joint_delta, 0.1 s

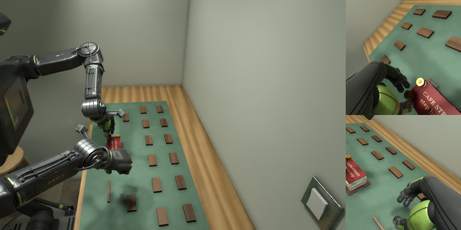R joints 103 73 -107 116 99 -44 20, 440 -223 948, -15 31 -94, 90 43 0, 26, tips 15 26 124, 24 67 125, 6 68 125, -10 40 66, -21 39 59. L joints 104 4 -111 100 92 -104 167, 409 44 904, 0 0 -100, -26 -97 0, 22, tips 15 -29 124, 24 -65 125, 7 -65 125, -10 -40 66, -21 -39 59. Torso joints 380. Base. Camera 482 -882 1587, 19 82 -53, 98 -19 6

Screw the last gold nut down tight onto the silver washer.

R500501500501500500500501t500501501i500500500m500500500r500500500l500500500 L581438393435662590555499t500501500i500501500m500500500r500500500l500500499 B500500500
